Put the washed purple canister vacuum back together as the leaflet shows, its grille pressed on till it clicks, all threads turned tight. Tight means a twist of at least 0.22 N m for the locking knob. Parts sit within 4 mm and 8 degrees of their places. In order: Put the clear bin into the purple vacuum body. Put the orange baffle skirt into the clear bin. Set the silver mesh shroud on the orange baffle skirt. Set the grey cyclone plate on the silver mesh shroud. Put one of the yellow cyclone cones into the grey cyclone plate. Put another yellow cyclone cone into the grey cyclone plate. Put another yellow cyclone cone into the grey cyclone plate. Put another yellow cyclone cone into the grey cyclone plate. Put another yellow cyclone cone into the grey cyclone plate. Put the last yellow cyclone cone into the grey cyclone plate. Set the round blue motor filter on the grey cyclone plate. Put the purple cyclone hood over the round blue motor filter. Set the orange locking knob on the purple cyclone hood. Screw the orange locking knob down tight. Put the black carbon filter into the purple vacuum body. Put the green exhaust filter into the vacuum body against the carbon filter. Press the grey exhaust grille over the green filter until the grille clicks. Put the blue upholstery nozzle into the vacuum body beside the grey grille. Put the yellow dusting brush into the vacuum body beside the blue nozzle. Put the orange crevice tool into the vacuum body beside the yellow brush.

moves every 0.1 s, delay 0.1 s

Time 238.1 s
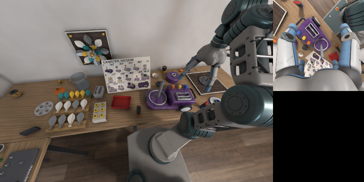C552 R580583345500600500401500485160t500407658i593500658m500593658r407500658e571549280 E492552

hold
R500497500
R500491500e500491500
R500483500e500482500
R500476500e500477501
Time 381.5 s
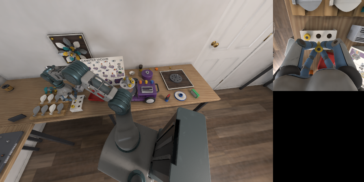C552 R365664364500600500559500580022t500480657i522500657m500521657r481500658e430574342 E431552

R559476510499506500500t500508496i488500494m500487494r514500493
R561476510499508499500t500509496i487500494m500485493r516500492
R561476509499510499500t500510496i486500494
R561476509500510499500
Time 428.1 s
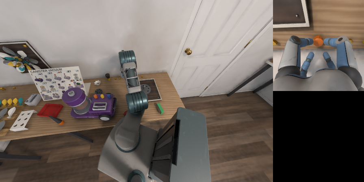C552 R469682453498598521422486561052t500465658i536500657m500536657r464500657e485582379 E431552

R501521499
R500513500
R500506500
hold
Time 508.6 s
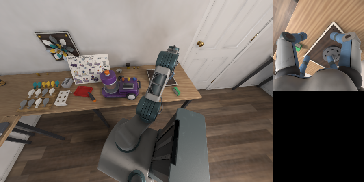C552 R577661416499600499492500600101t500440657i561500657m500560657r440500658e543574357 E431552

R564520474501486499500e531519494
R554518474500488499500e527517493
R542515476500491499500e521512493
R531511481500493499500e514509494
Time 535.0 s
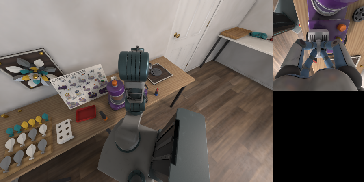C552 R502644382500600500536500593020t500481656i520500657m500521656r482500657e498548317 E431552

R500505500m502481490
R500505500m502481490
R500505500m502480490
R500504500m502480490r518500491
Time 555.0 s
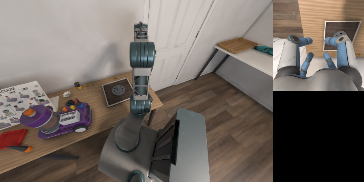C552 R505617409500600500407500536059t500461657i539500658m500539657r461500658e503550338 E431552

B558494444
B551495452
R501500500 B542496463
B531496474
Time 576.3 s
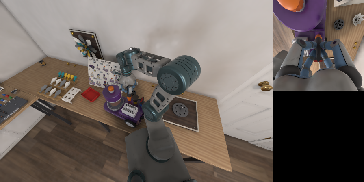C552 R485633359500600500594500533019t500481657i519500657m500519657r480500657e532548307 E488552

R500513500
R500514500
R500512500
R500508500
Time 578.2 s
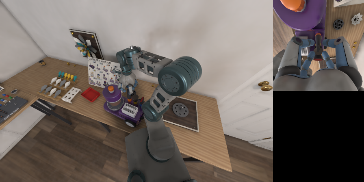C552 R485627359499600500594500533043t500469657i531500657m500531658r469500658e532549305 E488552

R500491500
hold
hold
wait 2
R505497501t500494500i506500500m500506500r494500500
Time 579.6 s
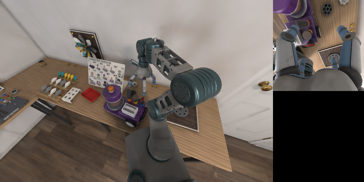C552 R516618363499600500600501502160t500407658i591500658m500592658r408500658e542551295 E488552

R554492508500523499500e507499498
R548494507500516499500e506498500
R539495505500509499500e505498502
R528498504
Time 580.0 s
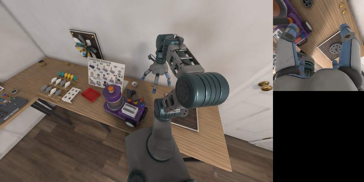C552 R537615366500600500597500474160t500407657i593500657m500594657r406500657e544551294 E488552

R519500503500501500500
R509500502
R503500501
hold
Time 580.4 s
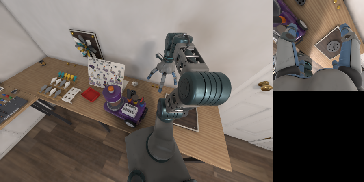C552 R544614367499600500596501472160t500407657i593500657m500594657r406500657e545550295 E488552

hold
R500500500
hold
hold
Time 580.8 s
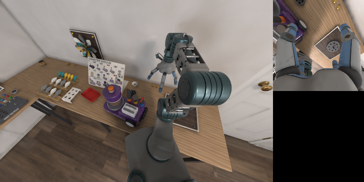C552 R544615367500600500596500472160t500407657i593500657m500594657r406500657e545550295 E488552

hold
hold
hold
hold
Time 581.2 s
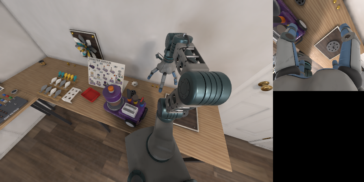C552 R544615367500600500596500472160t500407657i593500657m500594657r406500657e545550295 E488552

hold
hold
hold
hold
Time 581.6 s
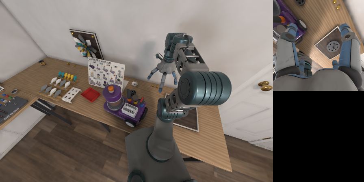C552 R544615367500600500596500472160t500407657i593500657m500594657r406500657e545550295 E488552

done
